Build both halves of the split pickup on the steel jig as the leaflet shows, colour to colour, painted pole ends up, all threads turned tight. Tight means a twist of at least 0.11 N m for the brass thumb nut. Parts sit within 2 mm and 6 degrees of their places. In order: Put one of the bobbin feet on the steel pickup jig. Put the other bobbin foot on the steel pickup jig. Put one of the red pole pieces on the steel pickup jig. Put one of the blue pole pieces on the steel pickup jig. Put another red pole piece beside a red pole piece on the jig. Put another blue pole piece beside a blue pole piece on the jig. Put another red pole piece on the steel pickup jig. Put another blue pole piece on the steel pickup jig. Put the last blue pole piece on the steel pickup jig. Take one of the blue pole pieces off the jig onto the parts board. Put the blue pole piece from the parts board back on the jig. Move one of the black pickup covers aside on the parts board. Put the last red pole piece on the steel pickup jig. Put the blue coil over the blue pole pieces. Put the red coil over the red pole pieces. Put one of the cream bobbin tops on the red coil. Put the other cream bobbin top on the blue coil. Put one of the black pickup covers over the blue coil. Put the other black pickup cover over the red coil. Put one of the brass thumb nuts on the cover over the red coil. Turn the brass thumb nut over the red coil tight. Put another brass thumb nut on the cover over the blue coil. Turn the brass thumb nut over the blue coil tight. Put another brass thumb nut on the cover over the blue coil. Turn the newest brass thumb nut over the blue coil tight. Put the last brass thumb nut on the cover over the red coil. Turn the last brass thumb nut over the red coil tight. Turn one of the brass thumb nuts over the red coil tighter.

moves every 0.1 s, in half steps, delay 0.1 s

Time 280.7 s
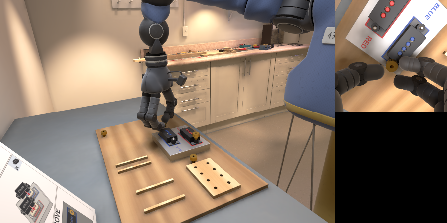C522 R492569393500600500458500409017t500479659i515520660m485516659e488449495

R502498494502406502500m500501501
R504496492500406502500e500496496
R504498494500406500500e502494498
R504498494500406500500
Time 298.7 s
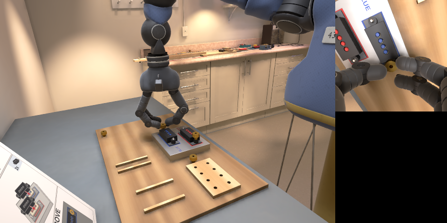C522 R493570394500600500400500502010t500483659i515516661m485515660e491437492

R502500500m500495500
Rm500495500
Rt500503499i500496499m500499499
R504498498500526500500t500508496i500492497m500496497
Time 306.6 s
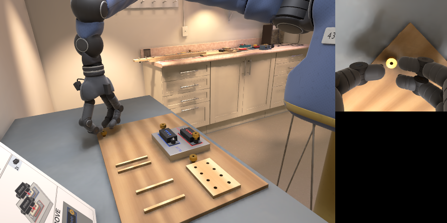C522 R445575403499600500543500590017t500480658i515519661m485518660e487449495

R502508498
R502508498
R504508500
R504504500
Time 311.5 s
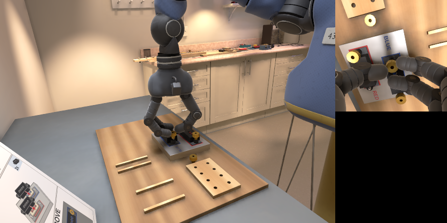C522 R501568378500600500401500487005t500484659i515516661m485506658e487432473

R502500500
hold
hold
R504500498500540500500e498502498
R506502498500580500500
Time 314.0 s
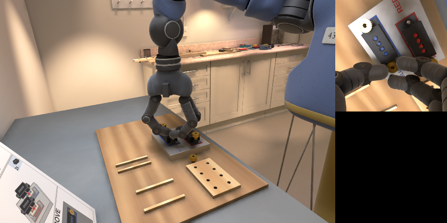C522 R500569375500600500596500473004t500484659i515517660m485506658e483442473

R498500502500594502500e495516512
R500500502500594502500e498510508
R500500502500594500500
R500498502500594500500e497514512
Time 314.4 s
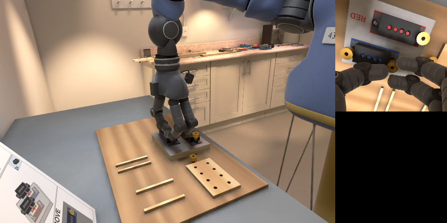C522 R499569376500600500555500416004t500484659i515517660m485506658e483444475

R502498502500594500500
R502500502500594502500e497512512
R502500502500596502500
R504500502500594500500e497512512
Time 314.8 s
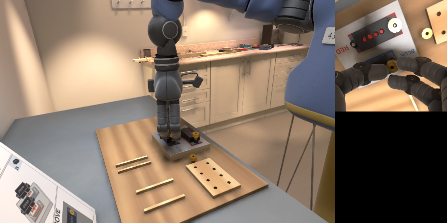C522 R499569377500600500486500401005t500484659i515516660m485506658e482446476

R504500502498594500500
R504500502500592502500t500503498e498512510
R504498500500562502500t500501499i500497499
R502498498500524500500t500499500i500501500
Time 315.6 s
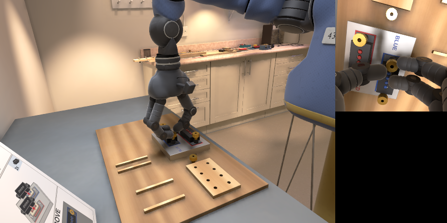C522 R500569378500600500418500442008t500482659i515518660m485507658e482448478

R498502496500410500500i500499500m500508502
R498498494500408502500m500507502
R498498494502408502500e500494496
R500498494502408500500
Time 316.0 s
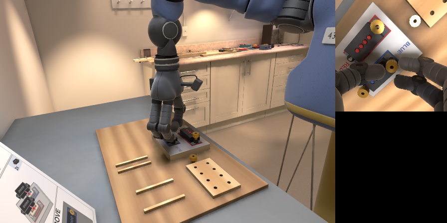C522 R499569377500600500467500406016t500480659i515519660m485516659e482447477

R502498494502406500500e500494496
R502498494500406500500
R504496492500406500500e502492496
R506498492500404500500e502490494
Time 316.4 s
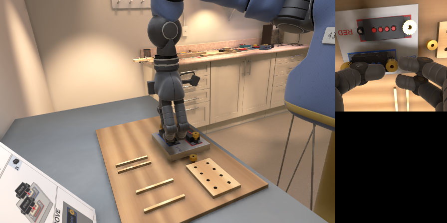C522 R499569376500600500537500407016t500480659i515519660m485518660e482445475

R506498494500404500500e502494496
R506498496502404500500
R508496496502404500500e502492496
R508496496500404500500e504490500
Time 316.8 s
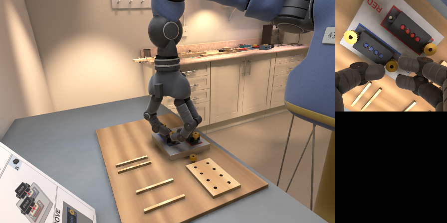C522 R500569375500600500590500456016t500480659i515519660m485518660e482442473

R508498498500404500500e504490500
R508498500500404500500
R508498500500404500500
R506498502500406500500e504494504
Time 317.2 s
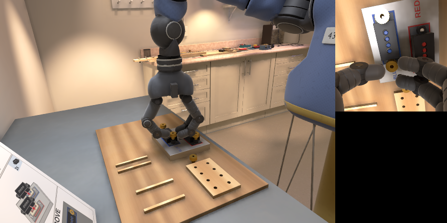C522 R501569375500600500596500528016t500480659i515519660m485518660e483440472

R506498502500406500500
R506496502500406500500
R506498504500408500500e506492504
R504498504500408502500
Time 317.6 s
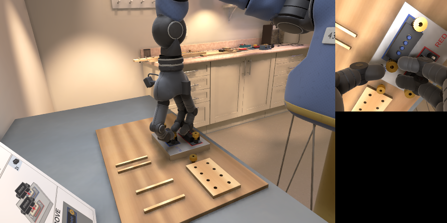C522 R502569376500600500553500585016t500480659i515519660m485518660e484438472

R504496504500408502500
R504496504502408500500e502496508
R502498504502408500500
R500498502500408500500e504496508
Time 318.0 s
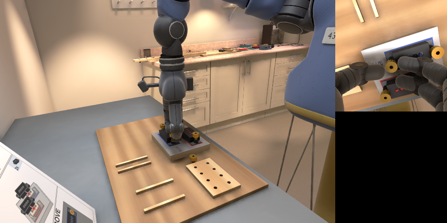C522 R502569377500600500485500599016t500480659i515519660m485518660e485436472

R500498504500408500500
R500496504502408500500e504492506
R498498502502406500500
R498498502500406500500e506492504
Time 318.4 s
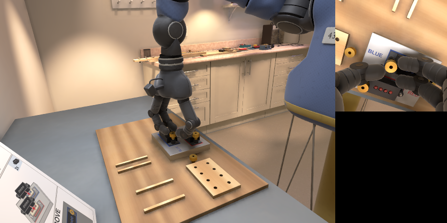C522 R502569378500600500424500565016t500480659i515519660m485518660e486434473

R498498502500408500500
R498498500500408500500t500503500i500498500m500499500
R498500498500436500500t500506500i500495500m500495500
R500502498500474500500i500495500
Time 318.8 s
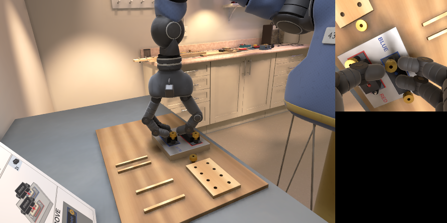C522 R501569378500600500400500499015t500480659i515518660m485518660e487432473

Rt500500499i500495500m500495500
Rt500499499i500500499m500495500
Ri500500499m500495500
Rm500495500
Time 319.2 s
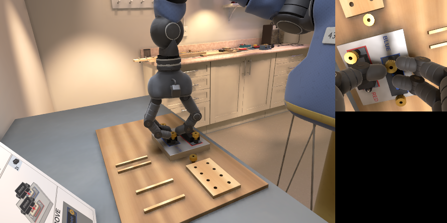C522 R500570378500600500401500488010t500481659i515516660m485511660e487432473

Rt500502500i500498500m500500499
R504498500500528500500t500505498i500495498m500499498e500502500
R506498498500568500500t500508496i500492497m500497497
R506498498500588500500t500510494i500491495m500494496
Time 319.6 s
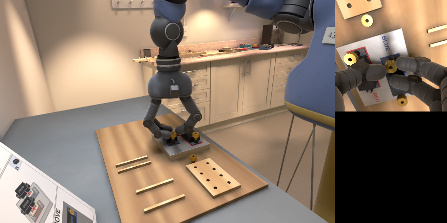C522 R501570378500600500400500497008t500482658i515515660m485509659e487432473

R506498496500592502500e496512504
R506498496500594502500t500511495i500490496m500496499
R504498496500594500500e496510504
R504498496500594500500i500490495
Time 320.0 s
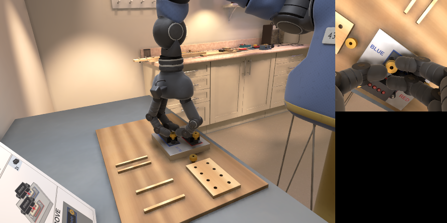C522 R502570378500600500421500561003t500483658i515515660m485503655e486434473

R502498494500592500500
R502500494500594500500e496512502
R502500496500594502500
R502498496500594502500
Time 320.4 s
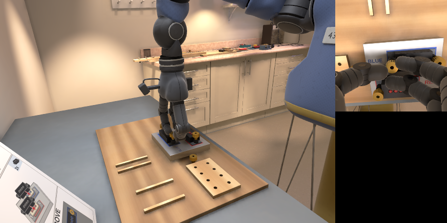C522 R502570377500600500480500598002t500484658i515515660m485502656e485436472

R500498496500592500500e494514506
R500498496500592500500
R500498496500594500500e496510502
R498498496500594500500
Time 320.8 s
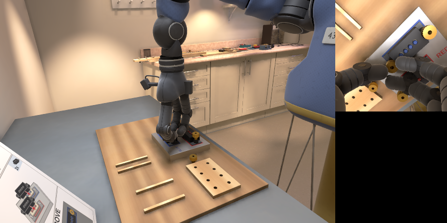C522 R502570375500600500556500583002t500484658i515515660m485502656e484439472

R498498496500594500500e496512504
R498498498500596500500
R498498498500596500500e496514506
R498498500500598500500
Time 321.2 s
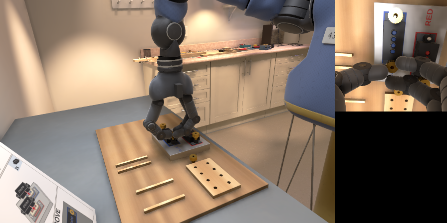C522 R501570375500600500594500533002t500484658i515515660m485502656e483440472

R498498500500596500500e498512508
R498498500500596500500
R500498500500596500500
R500498500500598500500e496518510
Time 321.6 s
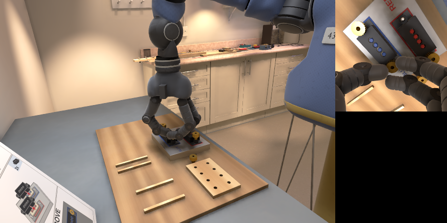C522 R500570375500600500592500461002t500484658i515516660m485502656e483442473

R500498502500596500500
R500498502500596502500e497512512
R502498502500594502500
R502498502498594500500e499514512
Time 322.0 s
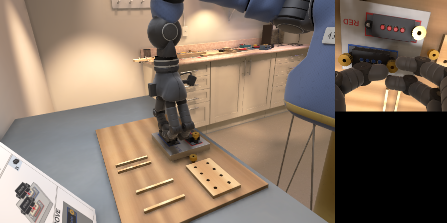C522 R499570376500600500541500409002t500484658i515516660m485502656e482445475

R502498502498592500500
R502498502500592500500e499510512
R502498500500592500500
R504498500498594500500e499514512
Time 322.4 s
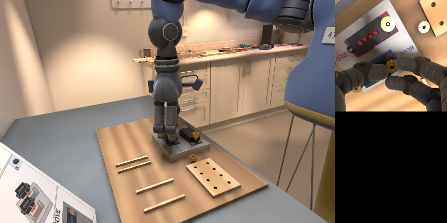C522 R499570377500600500471500404002t500484658i515516660m485502656e482447476

R504498500498592500500t500509495
R502498500500568500500t500504498i500495498
R502496498500530500500t500499500i500499500
Rt500498500i500502500m500502500
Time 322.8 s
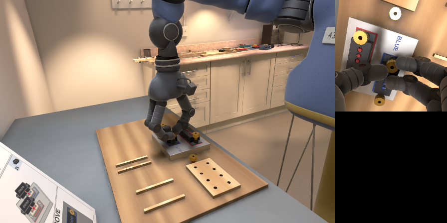C522 R500570378500600500420500440002t500484659i515515661m485502656e481449477

R500496498t500497500i500503500m500503500
R500494498500476502500t500497499i500504499m500505500e504494504
R500494496500438502500t500496500i500504500m500511502
R500496494500414500500t500498500i500501500m500512503e502494500
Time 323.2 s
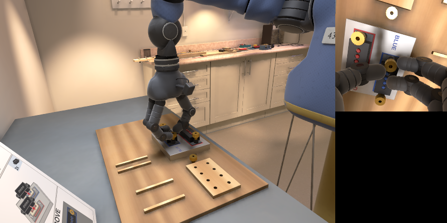C522 R499569378500600500423500437009t500480659i515518661m485505656e482448477

R500496494500408500500t500501500m500510503
R500496494502406500500i500499500
R502498494502408500500e500496494
R502498494500408500500m500502501
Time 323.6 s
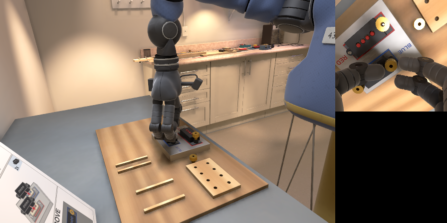C522 R499569377500600500481500402016t500479658i515519660m485517659e482447476

R504498494500406500500e502492498
R504498494500406500500
R504496492500404500500e502492494
R506498494502404500500e502490494
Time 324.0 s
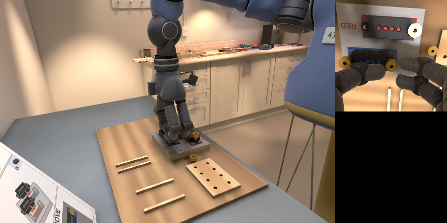C522 R499569376500600500550500413016t500480658i515519660m485518660e482444475

R508498496502404502500
R508496496500404500500e502494500
R506496498500404500500e504492500
R508498498500404500500
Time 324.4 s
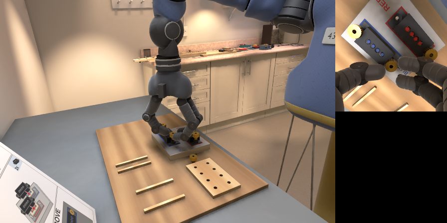C522 R500569375500600500595500470016t500480658i515519660m485518660e483442473

R510498498500404500500e504492500
R508498500500404500500
R506498502502404500500
R506498502502406500500e502494504
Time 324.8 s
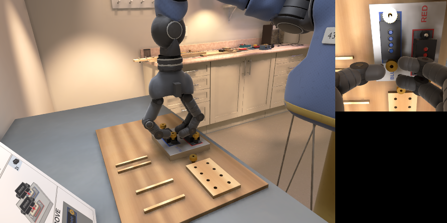C522 R501569375500600500591500542016t500480658i515519660m485518660e484439472

R506496502500406500500
R506496502500408500500e504494508
R506498504500410500500
R504498504500408500500e506492506
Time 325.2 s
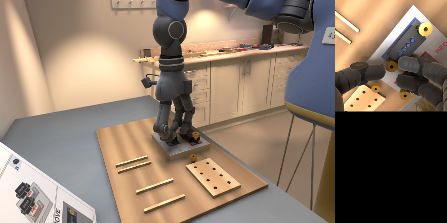C522 R502569376500600500540500592016t500480658i515519660m485518660e484437472

R502498504500406500500
R502496504500408500500
R502498504500408500500e504496506
R500498504500408500500
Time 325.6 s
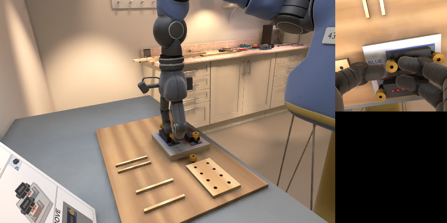C522 R502569377500600500471500596016t500480658i515519660m485518660e485436473

R500496504502408502500
R498496504502408502500e504494504
R498498502500408500500
R498500500500408500500e504494504
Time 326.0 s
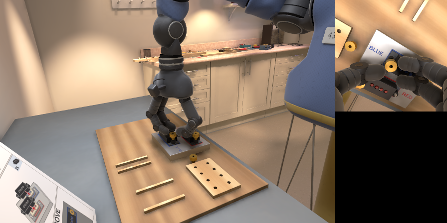C522 R501569378499600500415499553016t500480658i515519660m485518660e486434473

R496500500502408500500
R498498498502428500500t500505500i500495499m500495500
R500500498500466500500
Rt500499500i500495500m500495500
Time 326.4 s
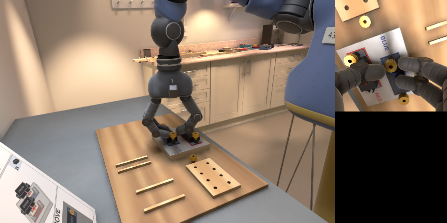C522 R500570378500600500400500491014t500481658i515518660m485518660e487432472

R502500500t500498500i500501500m500495500
Ri500501500m500495500
Rm500495500
Rt500501500m500499500
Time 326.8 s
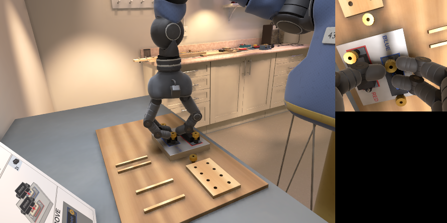C522 R500570378500600500401500488011t500480659i515516660m485511660e487432473

R504496498500520500500t500505498i500496499m500498499
R506496498500558500500t500509496i500493497m500496497e498506504
R506498498500586500500t500511494i500491496m500494496
R506498496500594500500e496512504
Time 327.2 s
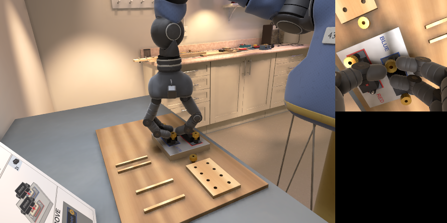C522 R501570378500600500400500509007t500482658i515516660m485508659e487433473

R506498496500592500500t500511494i500489495m500496498
R506498494500592502500m500497499e494512506
R504498494500594502500
R504498494500594500500e494514504
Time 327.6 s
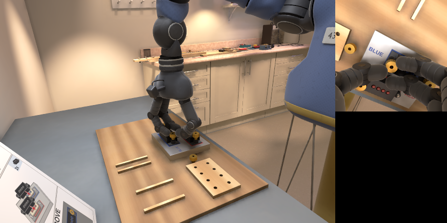C522 R502570378500600500430500571003t500483659i515516660m485502656e486435472

R502498494498592500500e498510504
R502498494498594500500
R500498494500594500500e494514506
R500498494500592500500
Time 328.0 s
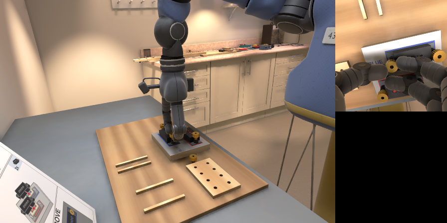C522 R502570377500600500494500600003t500484659i515516661m485501655e485437472

R498498494500592500500e496512504
R498498494498594500500t500511494i500487494m500499500
R498498496500592502500e496512506
R498498496500594502500
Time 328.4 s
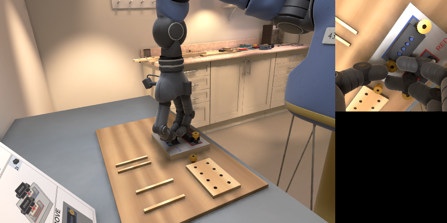C522 R502570375500600500561500579002t500484659i515517661m485501655e484439472

R496498496500596500500e496512506
R496498498498596500500
R498500500498596502500e498512510
R498500500500596502500
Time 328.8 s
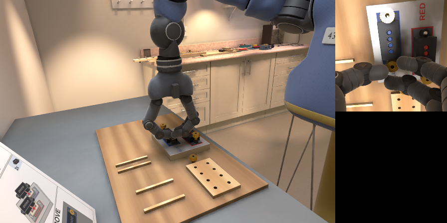C522 R501570375500600500598500518002t500485659i515517661m485500655e483441472

R498500500500596500500
R498500500498598500500e497518514
R498500502498598502500
R500498502500596502500e498512508
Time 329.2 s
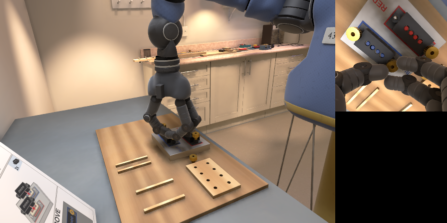C522 R499570375500600500580500439002t500485659i515517661m485500655e482444474

R500500502500596500500
R500500502500594500500e497514512
R502498502500594500500i500486493
R502498502500594502500e497514512
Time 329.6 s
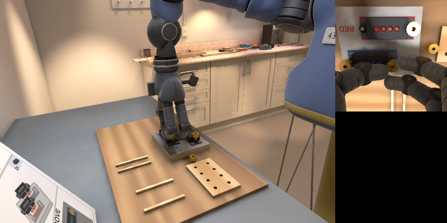C522 R499570376500600500528500404002t500485659i515517661m485500655e482445475

R502500502500592502500
R504498502500592500500e498514510
R504498502500592500500e500508510
R504500500500592502500
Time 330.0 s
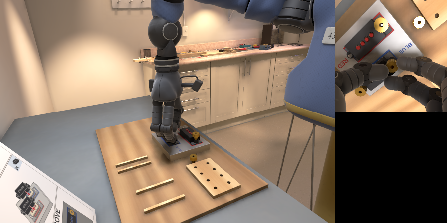C522 R499570378500600500458500409002t500484659i515517661m485500655e482448477

R504498500500576502500t500506497i500492496e498512510
R502498498500538500500t500501500i500499500
R500496498t500499500i500502500m500502500
R500496498500500500500t500497500i500503500m500503500
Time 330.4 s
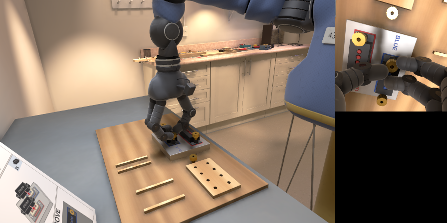C522 R500570378500600500418500443002t500484659i515516661m485500655e481449477

R502496496500480500500t500497499i500505500m500505500
R502496496500444500500t500496499i500505500m500510502e502496502
R500494496500416500500i500501499m500513503
R500494494500408500500t500500499i500498499m500511503e504490498
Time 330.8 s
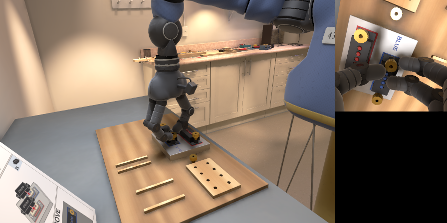C522 R499569378500600500431500428011t500480659i515521661m485506656e481448477

R500498494500408500500t500501500m500507503
R500498492500408500500m500504502
R502498494502408500500t500501500e500494494
R502496494502406502500
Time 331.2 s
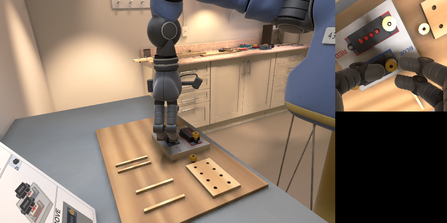C522 R499569377500600500494500400016t500479659i515519660m485517659e482447476

R504496494500406502500i500499500e502492496
R506498494500406500500
R506498494500404500500e502492496
R506498494500402500500
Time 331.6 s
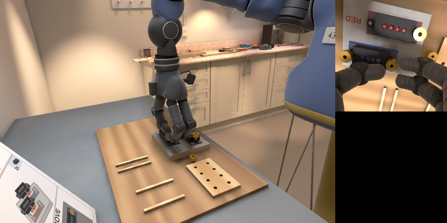C522 R499569375500600500569500427016t500480658i515519660m485518660e482443474

R506496496502404500500
R508498498502404500500e502492496
R508498498500404500500e506488496
R508496498500404500500e504492502
